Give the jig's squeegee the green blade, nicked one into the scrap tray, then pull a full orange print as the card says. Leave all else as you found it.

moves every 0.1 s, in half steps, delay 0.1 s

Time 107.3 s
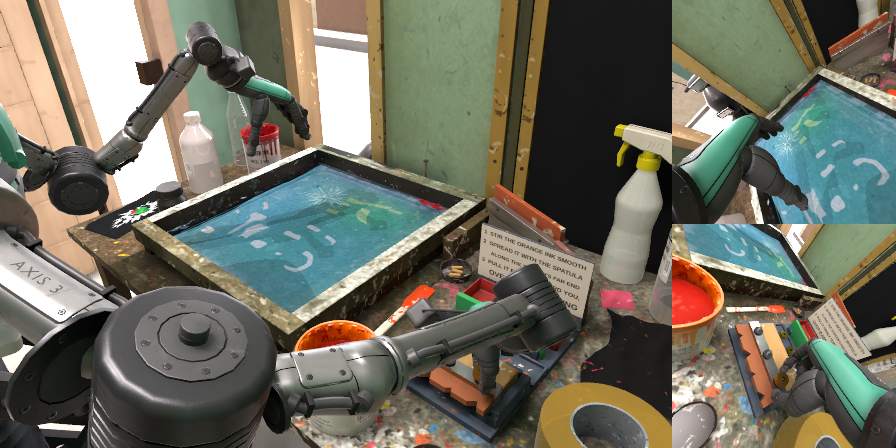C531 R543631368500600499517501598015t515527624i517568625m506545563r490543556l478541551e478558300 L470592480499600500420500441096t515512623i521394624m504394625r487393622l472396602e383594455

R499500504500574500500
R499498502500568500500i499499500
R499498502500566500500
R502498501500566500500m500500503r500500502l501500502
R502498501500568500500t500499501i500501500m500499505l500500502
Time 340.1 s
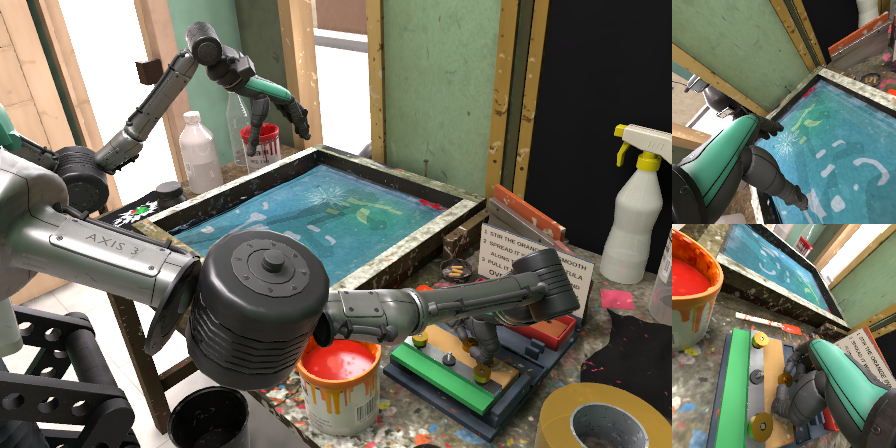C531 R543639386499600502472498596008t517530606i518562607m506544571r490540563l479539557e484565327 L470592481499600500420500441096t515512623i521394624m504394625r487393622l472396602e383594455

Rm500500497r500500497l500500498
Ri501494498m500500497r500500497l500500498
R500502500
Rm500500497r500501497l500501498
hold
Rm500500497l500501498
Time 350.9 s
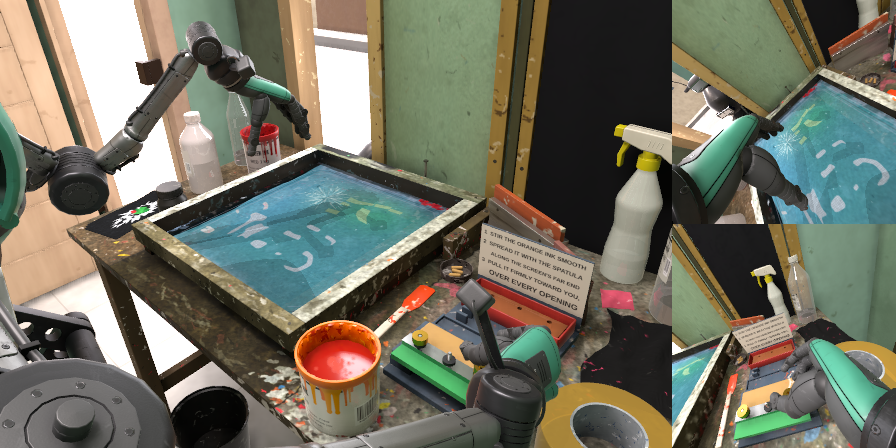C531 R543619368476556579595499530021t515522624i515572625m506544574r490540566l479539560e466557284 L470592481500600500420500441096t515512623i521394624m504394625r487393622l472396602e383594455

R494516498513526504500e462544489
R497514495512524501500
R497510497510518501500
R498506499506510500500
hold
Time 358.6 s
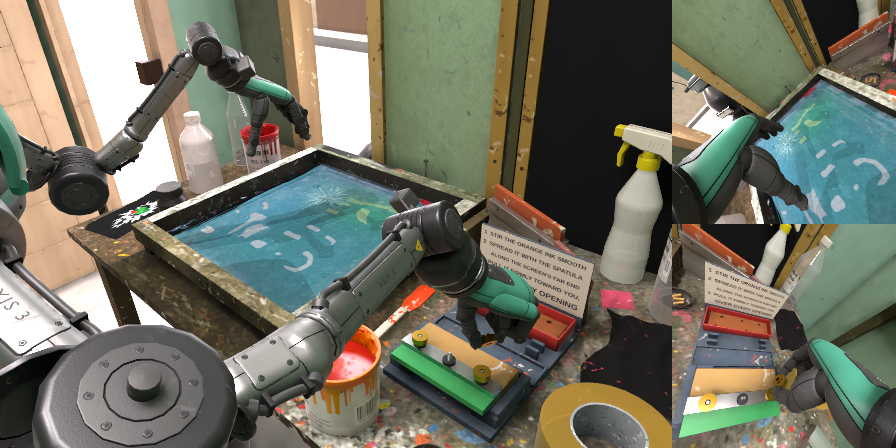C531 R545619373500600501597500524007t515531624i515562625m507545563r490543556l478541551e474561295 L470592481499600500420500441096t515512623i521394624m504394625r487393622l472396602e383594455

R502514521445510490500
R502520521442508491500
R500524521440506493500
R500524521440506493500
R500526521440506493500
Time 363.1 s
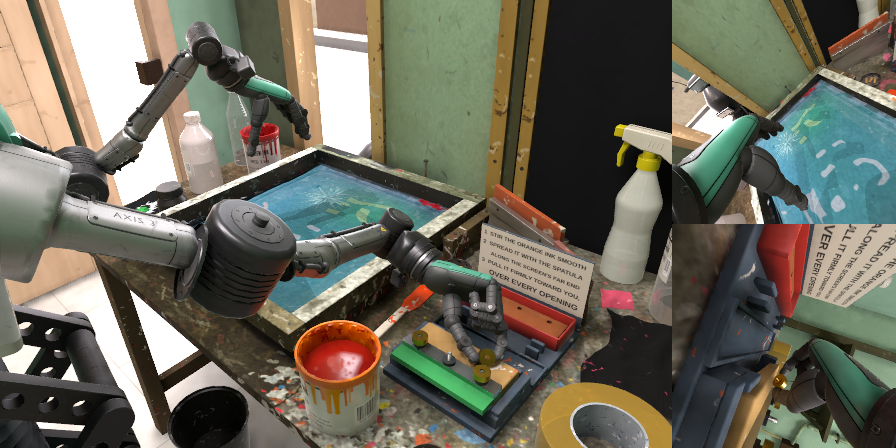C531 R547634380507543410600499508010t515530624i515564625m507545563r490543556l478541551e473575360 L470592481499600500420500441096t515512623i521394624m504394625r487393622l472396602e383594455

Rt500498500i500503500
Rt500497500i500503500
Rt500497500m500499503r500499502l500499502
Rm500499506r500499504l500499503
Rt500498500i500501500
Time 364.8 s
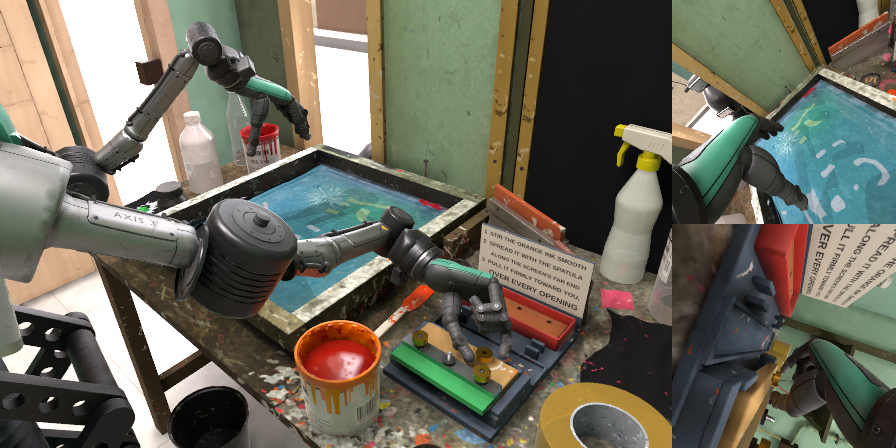C531 R547632380507542410600500507019t515523624i515571625m506543574r490540566l478539560e474575359 L470592481499600500420499441096t515512623i521394624m504394625r487393622l472396602e383594455

R498478499514494502500
R499478498526490504500
R497480497543484504500
R497480495554478508500
R498480493557476513500
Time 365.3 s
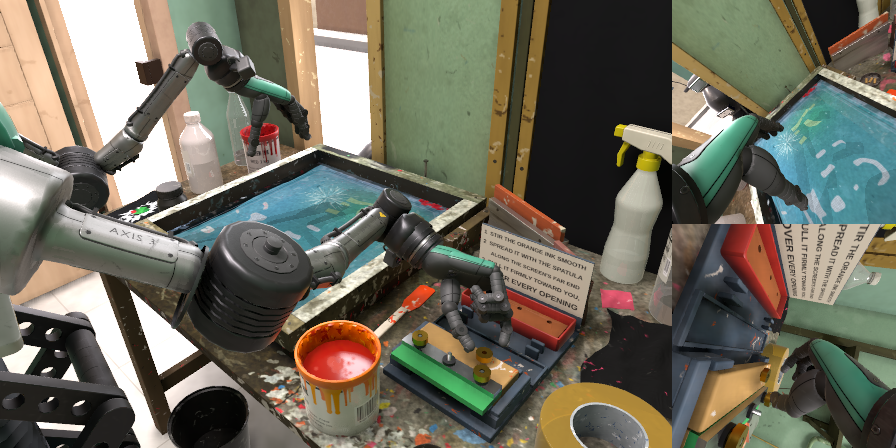C531 R546628381512558419599500515020t515523624i515571625m506543575r490540566l479539560e479575343 L470592481499600500420499441096t515512623i521394624m504394625r487393622l472396602e383594455

R498482493556476515500
R500484494558476517500e496476393
R500486494554472520500e492468400
R499488496548464522500
R499494496536448521500
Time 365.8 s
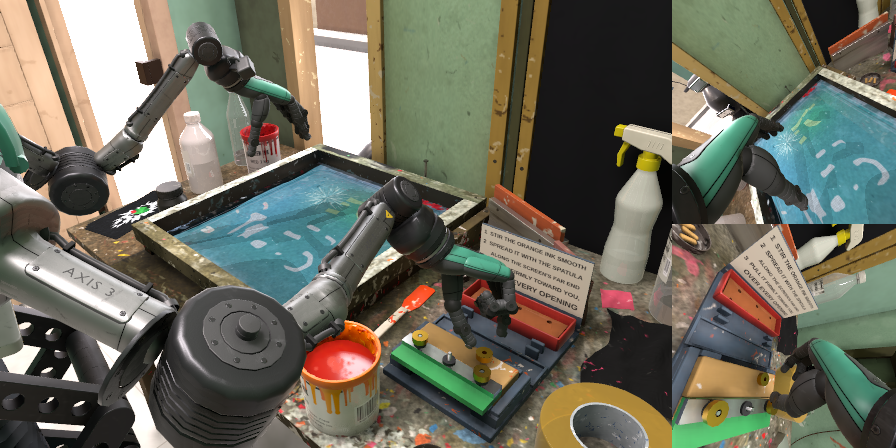C531 R546625381516591461592501538020t515523624i515571625m506543575r490540566l479539560e479570314 L470592481499600500420499441096t515512623i521394624m504394625r487393622l472396602e383594455

R499500496524430518500
R501502498517422513500
R503504497514422510500e501466475
R504504495510426509500
R506504495508428509500
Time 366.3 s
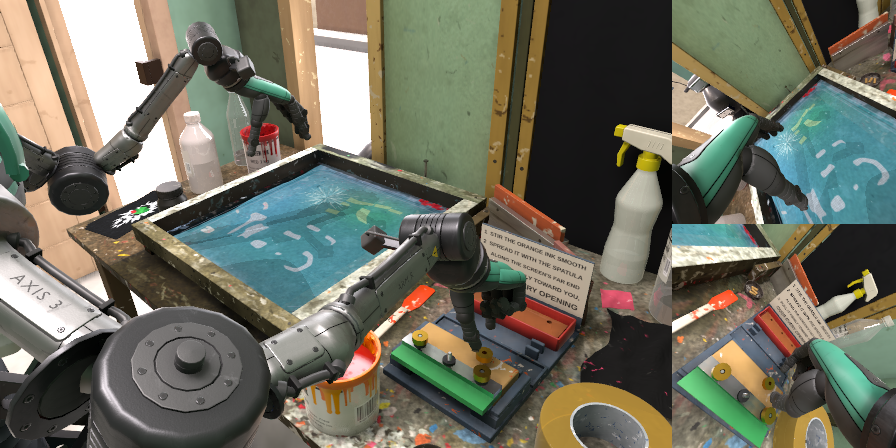C531 R545625381514598488555502584020t515523624i515571625m506543575r490540566l479539560e477561300 L470592481500600500420500441096t515512623i521394624m504394625r487393622l472396602e383594455

R504506499505426510500
R504504499505422510500
R502504499503416511500
R502504501501418511500
R501502504500432508500
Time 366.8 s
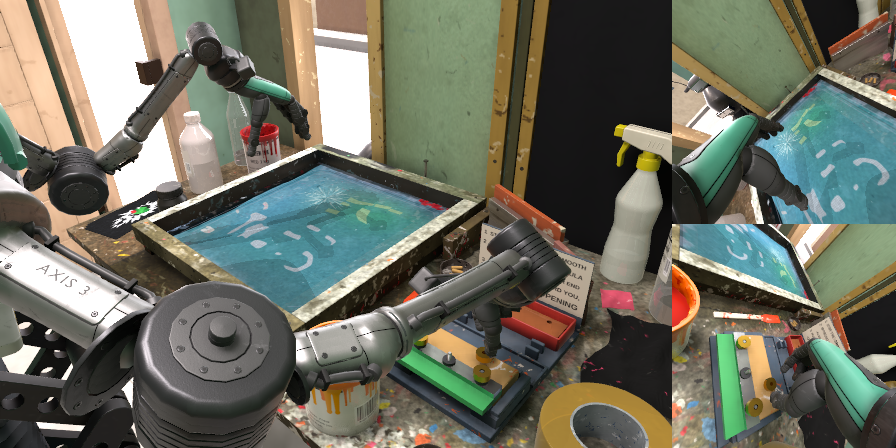C531 R546627380508600500490501599020t515523624i515571625m506543575r490540566l479539560e481564310 L470592481499600500420500441096t515512623i521394624m504394625r487393622l472396602e383594455

R499504502498444508500
R502504501496450505500
R499502502497458503500
R496500501496474501500
R496498499496488501500
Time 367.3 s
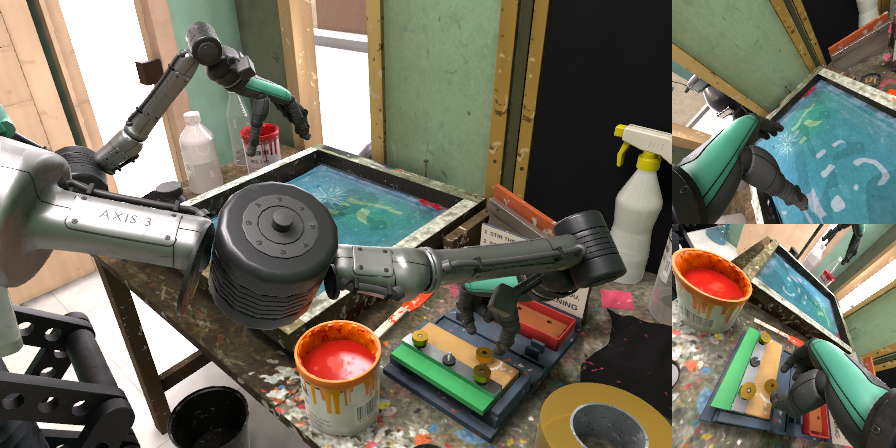C531 R546628381501600502442499582020t515523624i515571625m506543575r490540566l479539560e486559341 L470592481499600500420500441096t515512623i521394624m504394625r487393622l472396602e383594455

R499500496
hold
hold
hold
R502502499500512500500t500503500i500498500e501524442
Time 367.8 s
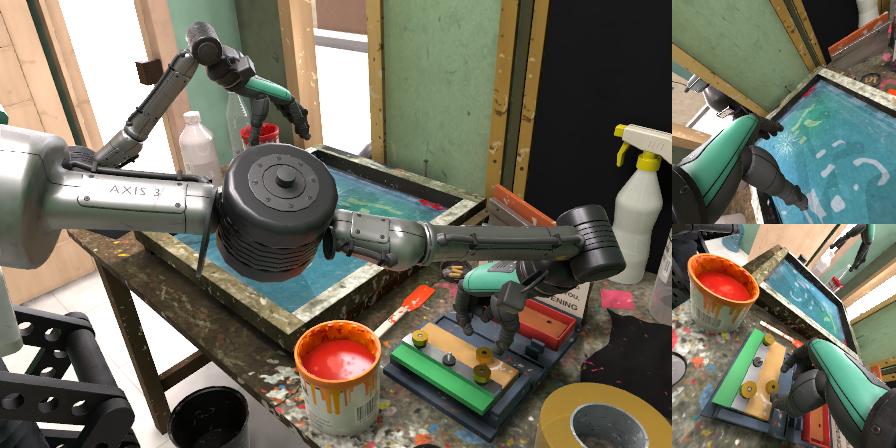C531 R545628380500600500438500579020t515523624i515571625m506543575r490540566l479539560e486556347 L470592481499600500420500441096t515512623i521394624m504394625r487393622l472396602e383594455

R502504499500524500500t501508499i501493499m500500498r500500498l500501499
R502506494500532500500t500501500i500499500m500500499r500499500l500501500
R503504497500536500500m500500501r500500501
R503512497500546500500m500500501r500500501l500500501
R502520499502552501500i499501500
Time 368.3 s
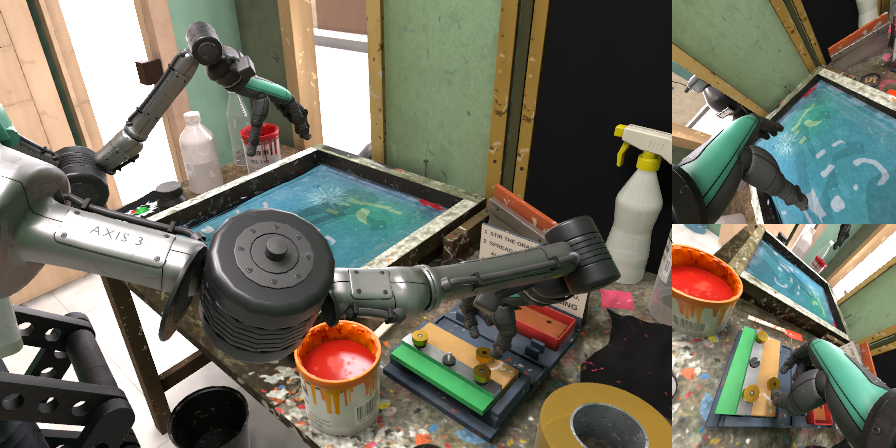C531 R546629380501600500459501591016t515525624i516569625m506543574r490540566l479540559e485563330 L470592480499600500420500441096t515512623i521394624m504394625r487393622l472396602e383594455

R502520499502540501500t500499500
R501514498502520501500
R500508500500506500500
hold
hold
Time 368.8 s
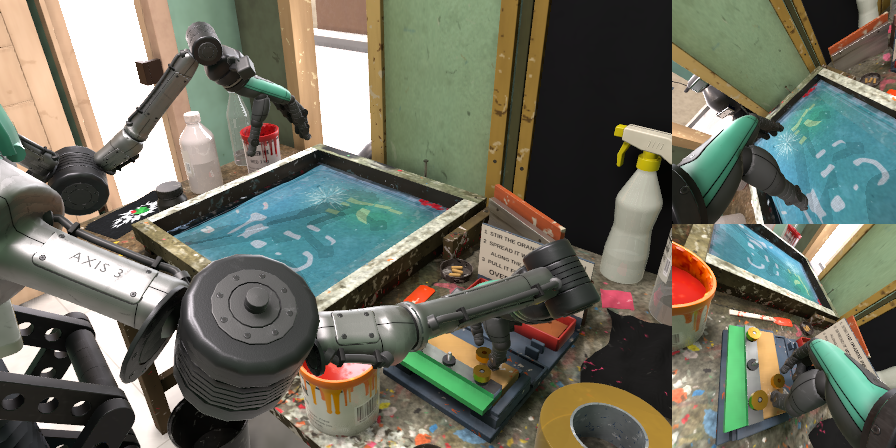C531 R547633380500600500482500598018t515524624i515569625m506543574r490540566l479540560e482566320 L470592481499600500420500441096t515512623i521394624m504394625r487393622l472396602e383594455

hold
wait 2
R500504500
R498506501
R498506501
R500504500
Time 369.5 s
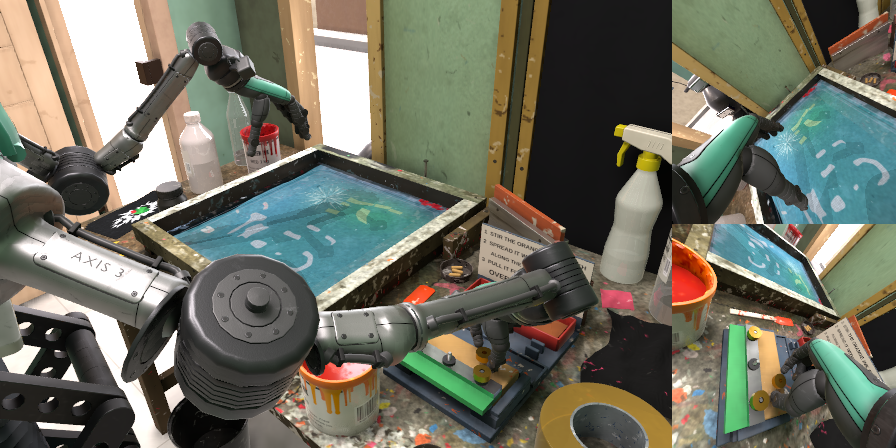C531 R547634380501600500482500598018t515524624i515569625m506543574r490540566l479540560e482567321 L470592481499600500420499441096t515512623i521394624m504394625r487393622l472396602e383594455

hold
R498500499
hold
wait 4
R502498501t500505500i500496500
hold
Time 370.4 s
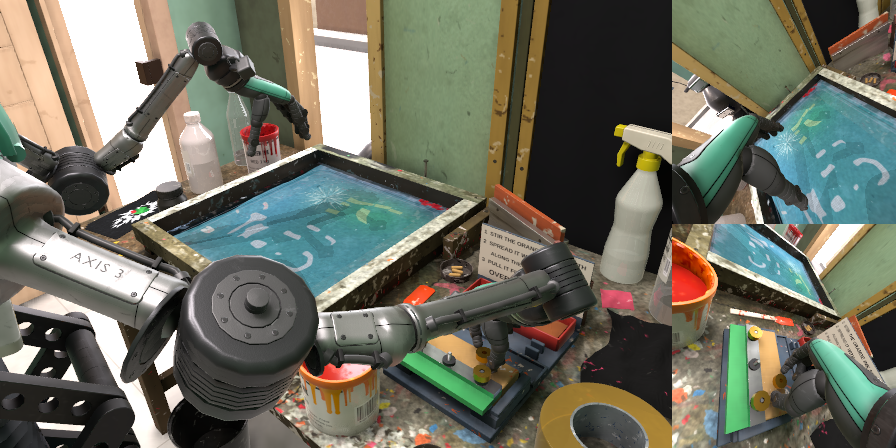C531 R546634380501600500482500598017t515524624i515569625m506543574r490540566l479540560e482567320 L470592481499600500420500441096t515512623i521394624m504394625r487393622l472396602e383594455

Rt500505500i500495500
Rt500504500i500495500
Rt500504499i500496499l500500499
Rt501510497i502490497m500500497r500500497l500500498
Rt501516495i502485495l501500497
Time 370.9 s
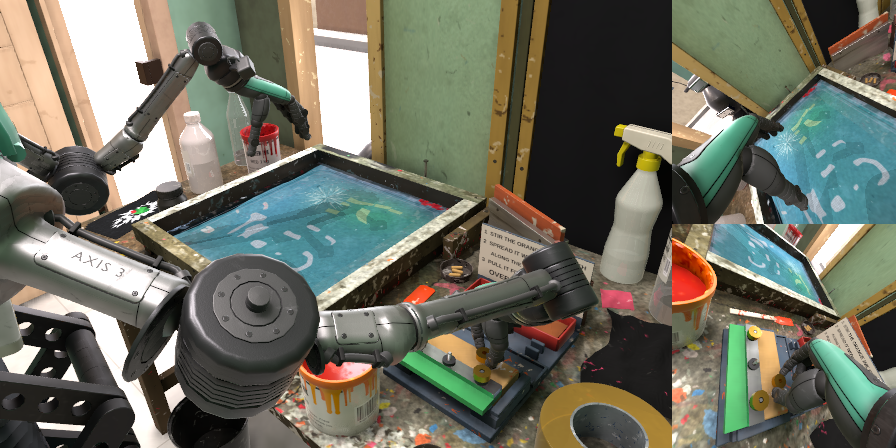C531 R547634380501600500482500598009t515530624i515564626m506543574r490540566l479540560e482567321 L470592481499600500420500441096t515512623i521394624m504394625r487393622l472396602e383594455

Rt501516495i502485495m500500497r500500497
Ri502485495m500500497r500500497l501501498
Ri503485495m500500497r500500497l500500498
Rm500500497r500500497l500500498
Rm500500497r500500497l500500498
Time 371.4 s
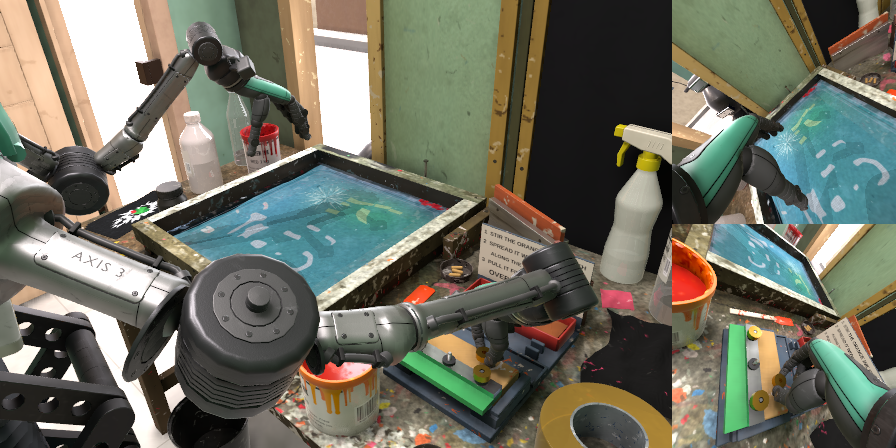C531 R547634380501600500482500598007t515532624i515563625m506544569r490540562l479540556e482567321 L470592481499600500420500441096t515512623i521394624m504394625r487393622l472396602e383594455

hold
Rm500500497r500501497l500501498
hold
R500498500m500500497l500501498
R500492500
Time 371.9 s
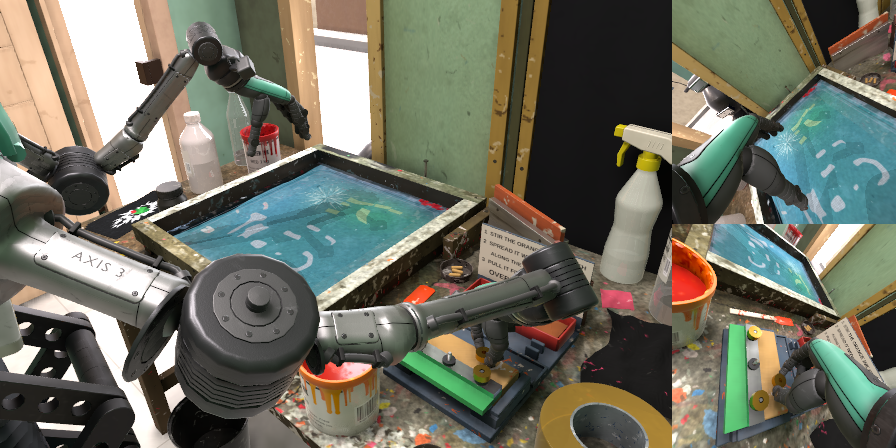C531 R547634380501600500482500598007t515532624i516563625m506544565r490541557l478541553e482567321 L470592481499600500420499441096t515512623i521394624m504394625r487393622l472396602e383594455

R496484501500496500500m500501498r499501499
R482472497500478500500
R467464492500460500500
R453468490500450500500t502515495r500502499
R445480490500448500500
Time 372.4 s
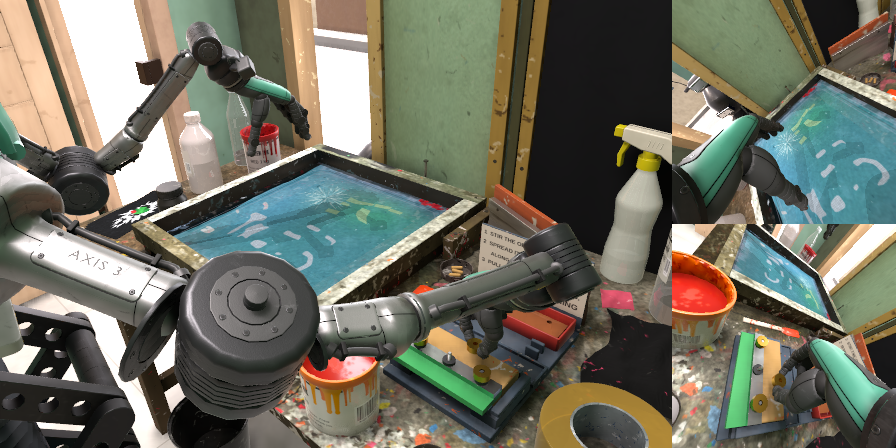C531 R542628379501600500464500593007t515532624i516563625m506545562r490542556l478541552e483565319 L470592481499600500420499441096t515512623i521394624m504394625r487393622l472396602e383594455

R457492491500454500500
R475500495499464502500
R490502499499478502500
hold
hold
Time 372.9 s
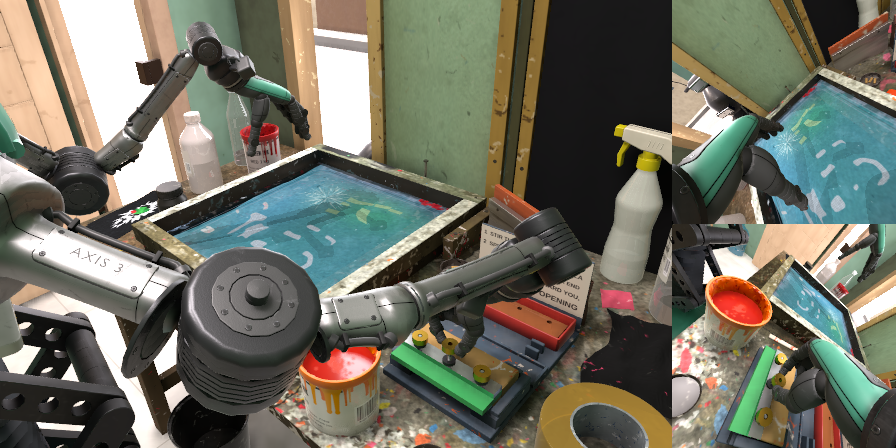C531 R534627378500600500436500577007t516532624i516563625m506545562r490543556l478541551e483565320 L470592481499600500420499441096t515512623i521394624m504394625r487393622l472396602e383594455

hold
hold
hold
R499502502
R499504502
R500506500
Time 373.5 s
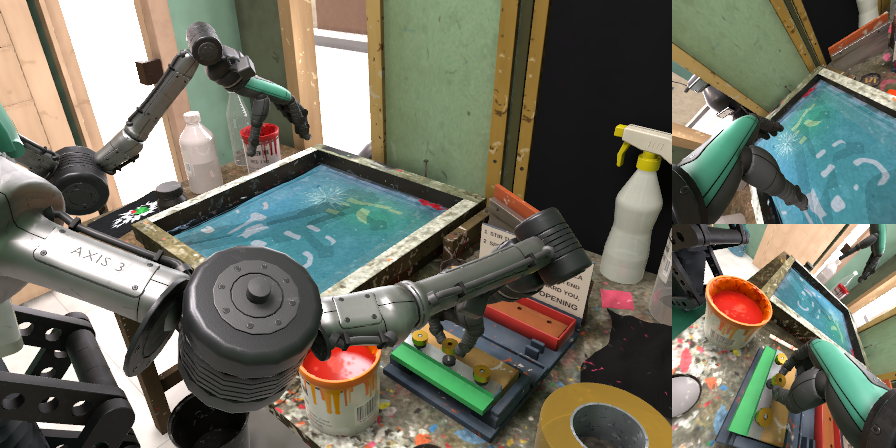C531 R534627378500600500436500577007t516532624i516563625m506545562r490543556l478541551e483565321 L470592481499600500420499441096t515512623i521394624m504394625r487393622l472396602e383594455

hold
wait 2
R498500499
R498502499
R500504500
hold
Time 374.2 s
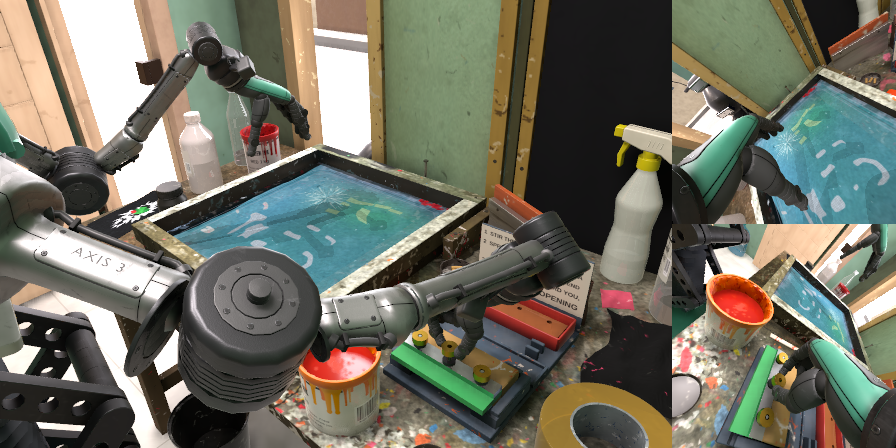C531 R534628378500600500436500577007t516532624i516563625m506545562r490543556l478541551e483565321 L470592481499600500420499441096t515512623i521394624m504394625r487393622l472396602e383594455

R500504500
R500504500
R500504500
R500504500
R498504499
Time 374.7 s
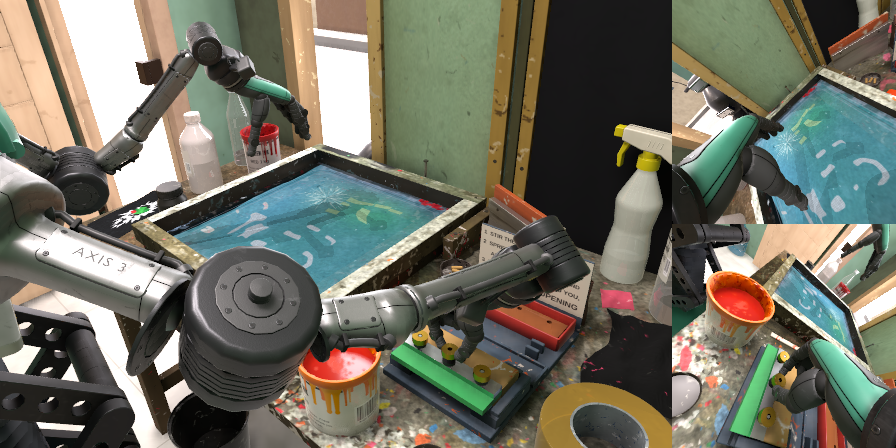C531 R535629378500600500436500577007t516532624i516563625m506545562r490543556l478541551e483566322 L470592481499600500420500441096t515512623i521394624m504394625r487393622l472396602e383594455

R498504499
hold
hold
R500498500
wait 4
R500498500500508500500
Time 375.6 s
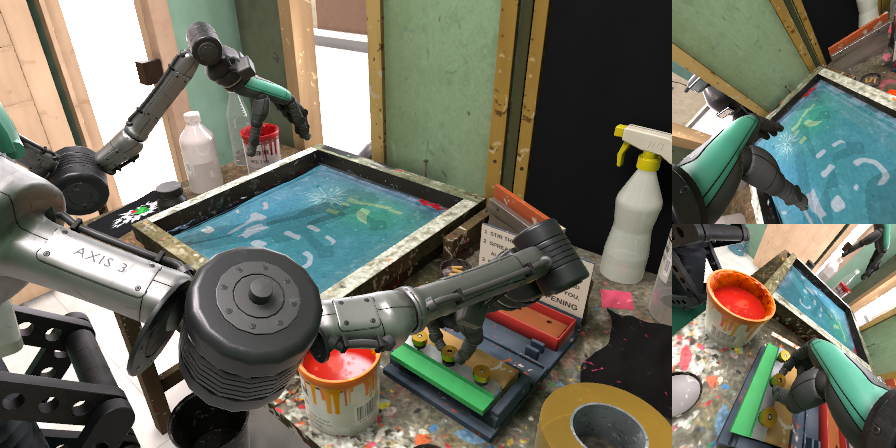C531 R534630378500600500436500577007t516532624i516563625m506545562r490543556l478541551e483566322 L470592481499600500420499441096t515512623i521394624m504394625r487393622l472396602e383594455

R501500498500548500500
R501500498500590500500
R499498496499610502500t501513496i501486495
R499498496499612502500t501514496i501484495
R499498498500602500500e473460421
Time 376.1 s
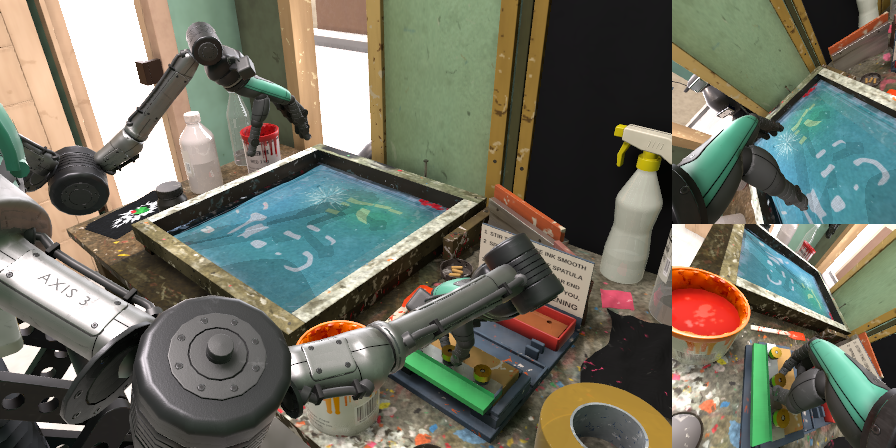C531 R535630378500600499483501599007t516532624i516563625m506545562r490543556l478541551e478566305 L470592481499600500420499441096t515512623i521394624m504394625r487393622l472396602e383594455

R498498499500588500500
R498498499502578501500
R499500498500576500500
R497498497499576502500
R496498499499578502500
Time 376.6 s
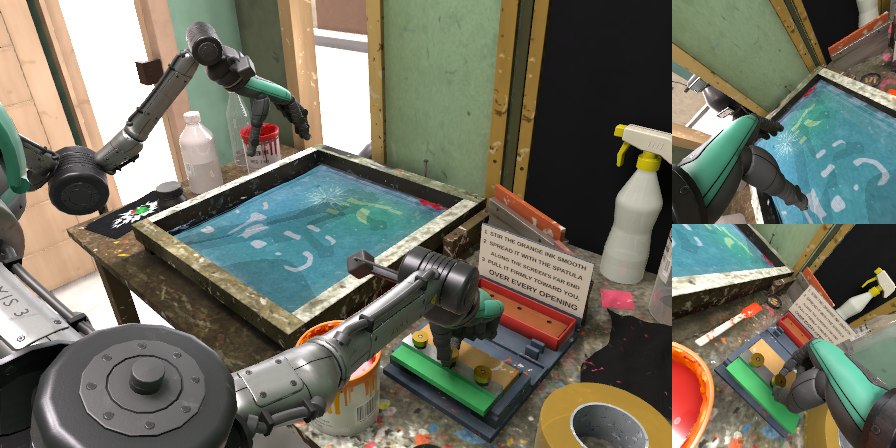C531 R535630377500600500558500581007t516531624i515563625m506545562r490543556l478541551e473559292 L470592481499600500420499441096t515512623i521394624m504394625r487393622l472396602e383594455

R498500499500586500500e494534513
R498500499498598499500
R498498499498608499500
R498500499498614501500
R498500499498618501500
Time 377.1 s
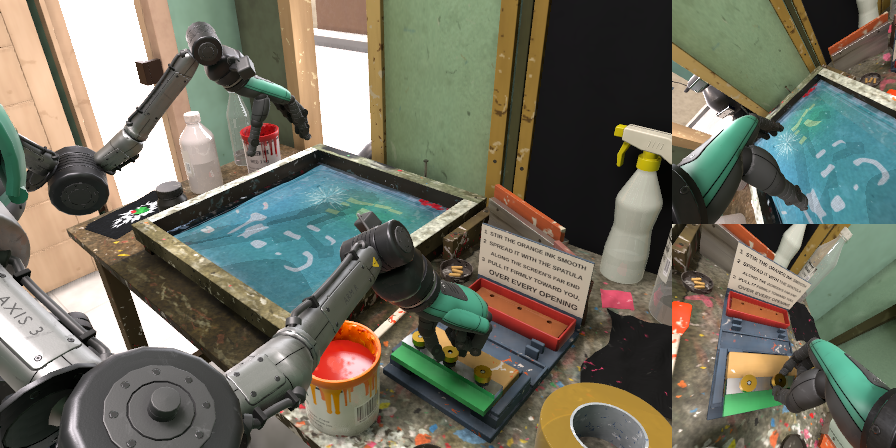C531 R534630377500600501599500514007t516532624i515563625m506545562r490543556l478541551e472568297 L470592481499600500420500441096t515512623i521394624m504394625r487393622l472396602e383594455

R498498499498620501500e512556608
R498498501497620503500
R498500501497620503500
R495500503497594503500t502516495i502486495
R496498501498548501500
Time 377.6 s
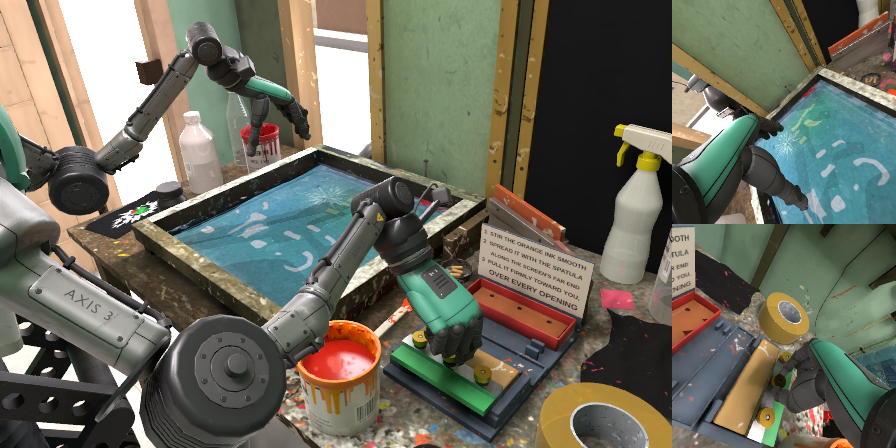C531 R534630377501600502561501420008t515531624i515562625m506545562r490543556l478541551e474581324 L470592481499600500420500441096t515512623i521394624m504394625r487393622l472396602e383594455

hold
R498500499t502514496i502488496
R498500499499500502500
hold
Rt500508498i501493498
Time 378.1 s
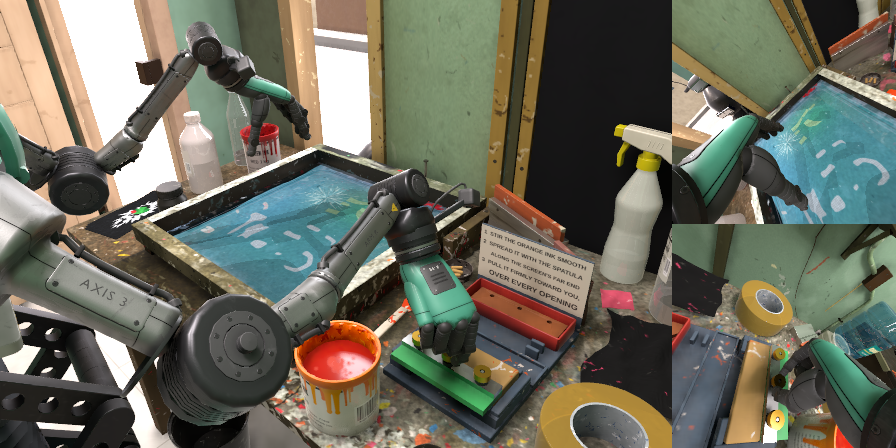C531 R534630378501600500543500410008t516531624i515562625m506545562r490543556l478541551e474582331 L470592481499600500420500441096t515512623i521394624m504394625r487393622l472396602e383594455

R500498500500504500500t499500500i500499500
R500498500500480500500t500499500i500501500
R501500498500434500500t500498500i500501500e501486432
R501500496500396500500t500498500i500502500
R499500496502384501500t500497500i500502500
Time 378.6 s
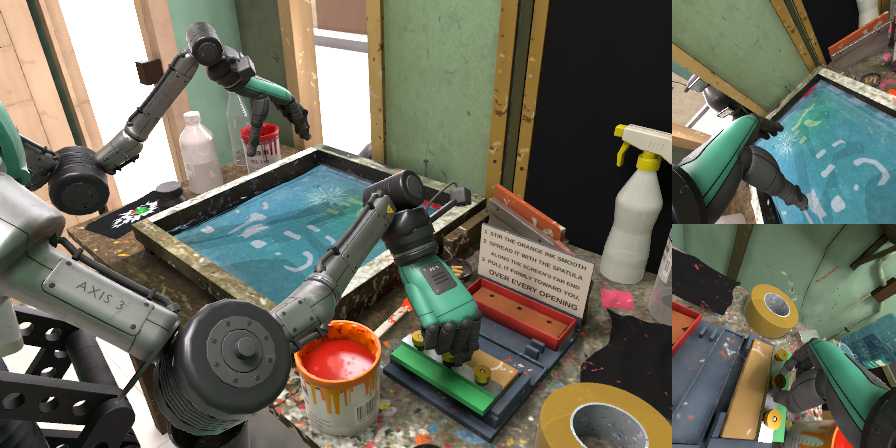C531 R534630378501600500559500420010t516529624i515564625m506545562r490543556l478541551e474581325 L470592481499600500420499441096t515512623i521394624m504394625r487393622l472396602e383594455

R501500498502382499500t499495500i500504500m500499504r500498504l500499502
R500500500502380499500i500504500m500499506l501497503e491436395
R499498502502380499500t500498500m500500506r500498507l501498505
R500498500502380501500m500500506
R500498500502390499500m500500505l500500503e501438454
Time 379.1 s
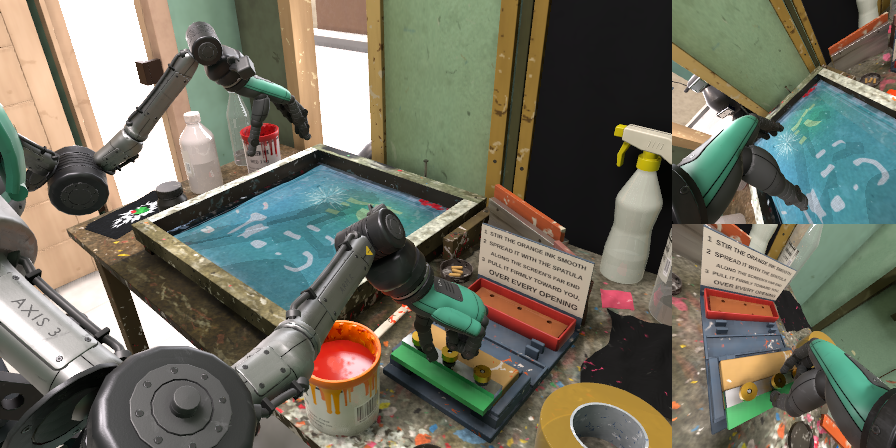C531 R534630377500600499599500512018t515523625i515569625m506544568r490541560l479539555e472568298 L470592481500600500420500441096t515512623i521394624m504394625r487393622l472396602e383594455

R502498501504408499500m500499504r500500502
R504498501504420499500t499500500m500500502r500500502l500500502
R504498501504426501500m500500502r500500502
R504498501502426499500
R501500502502426499500l501500501
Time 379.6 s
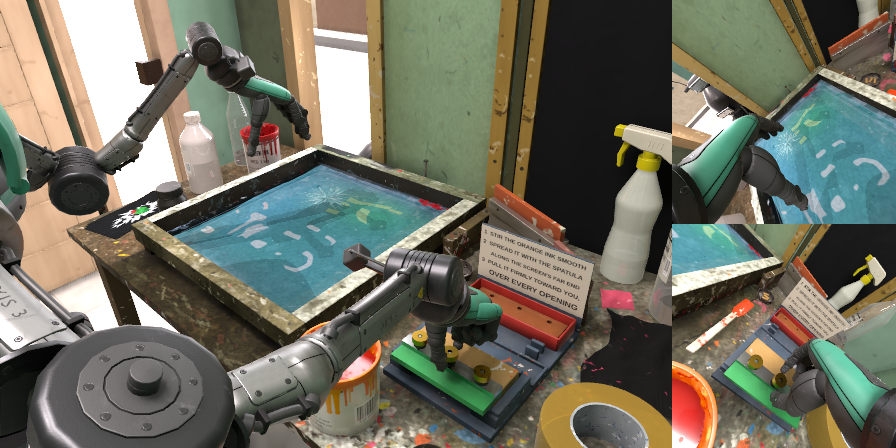C531 R534630377500600499558501582018t515523625i515570625m506543573r490541565l478539559e473559293 L470592481499600500420500441096t515512623i521394624m504394625r487393622l472396602e383594455

R501498502502422499500
R501498502502410499500
R501500502502398499500
R499500504502388499500
R499500504501388498500
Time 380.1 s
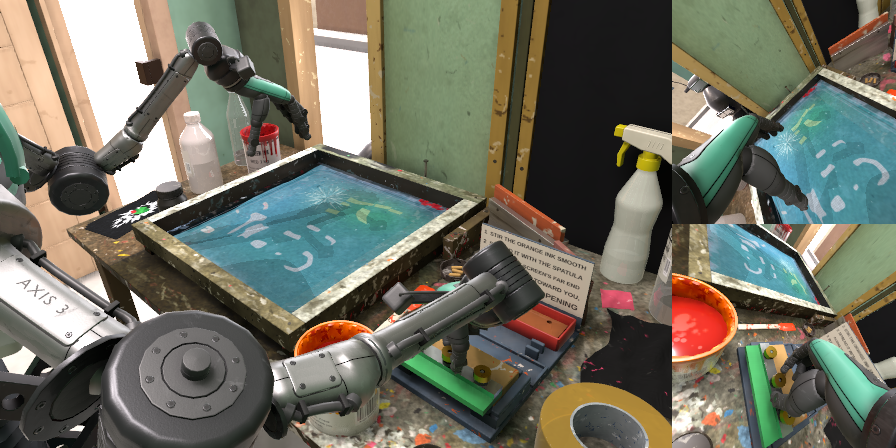C531 R535631377500600500486500599018t515523625i515570625m506543574r490541566l479539559e478565304 L470592481500600500420500441096t515512623i521394624m504394625r487393622l472396602e383594455

R497498503501424498500
R498496501498468499500
R499498496
hold
hold
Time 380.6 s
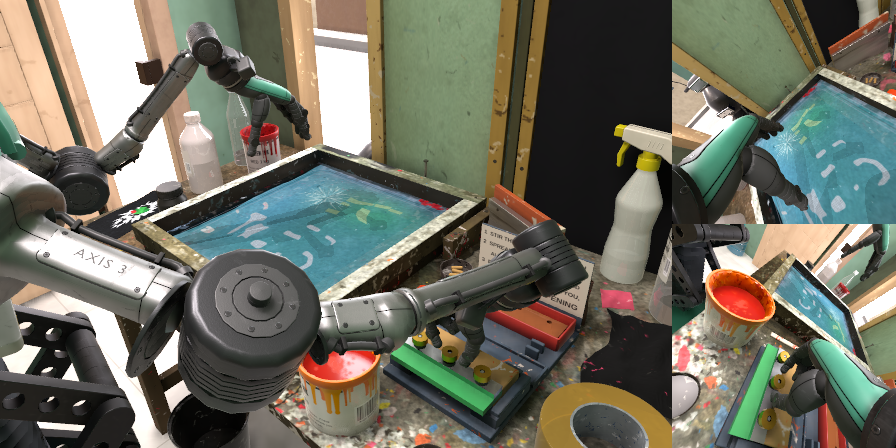C531 R534630378500600501436500577018t515523625i515570625m506543574r490541566l479539559e483566322 L470592481499600500420500441096t515512623i521394624m504394625r487393622l472396602e383594455

hold
Rt500506500i499496500
R500500500
Rt500506500i500495500
Rt500502500
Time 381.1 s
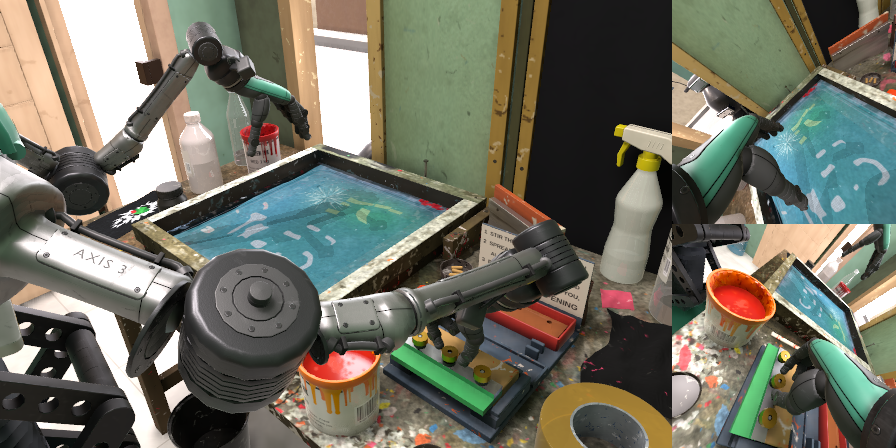C531 R534630378500600500437500577012t515528625i515567625m506543574r490541566l479539559e483566322 L470592481499600500420499441096t515512623i521394624m504394625r487393622l472396602e383594455

Rt501505499i501495499m500500499
Rt501510497i501491497m500500497r500500497l500500498
Rt501516495i502485495
Rt501516495m500500497r500500497l501500497
R500498500500522500500t501516495i502485495m500500497r500500497l501501497
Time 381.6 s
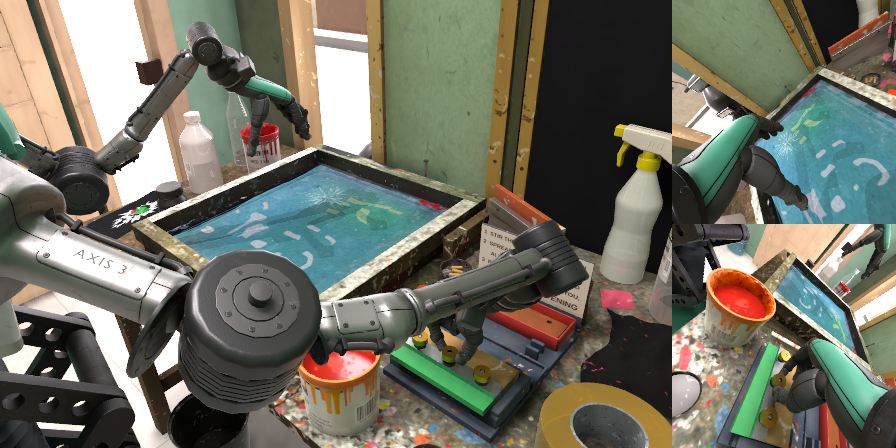C531 R535631378500600500437500577007t515531624i515563625m507543572r490541563l479539558e483566322 L470592481499600500420499441096t515512623i521394624m504394625r487393622l472396602e383594455

R500500500500566500500m500500497e480498421
R499500496499600502500m500500497r500500497l500500498
R499498496499612502500m500500497r500500497l500500498
R499498496499608502500
R498498499502594501500t504515495m500500497r500501497l500501498
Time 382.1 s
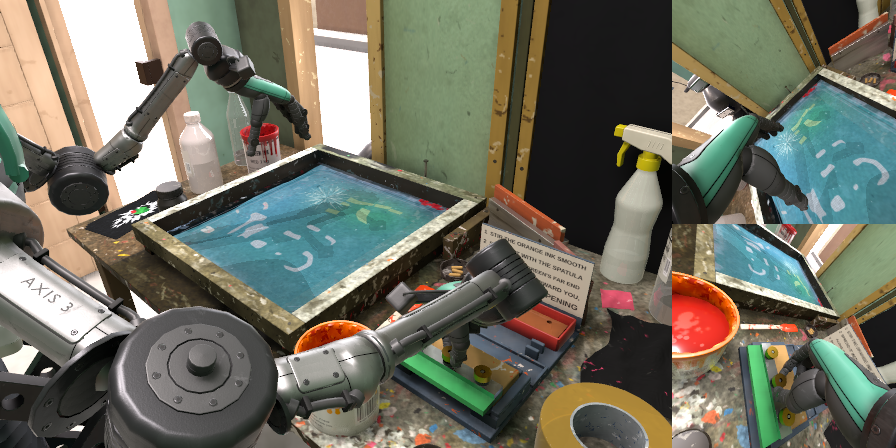C531 R535631377500600499502501600006t513532624i515562625m507543567r490540559l479540554e477565303 L470592481500600500420500441096t515512623i521394624m504394625r487393622l472396602e383594455

R498498499502580501500
R498498499500574500500
R498498499498574499500m500501498r499501499l500501499
R498498499500574500500
R498498499500576500500
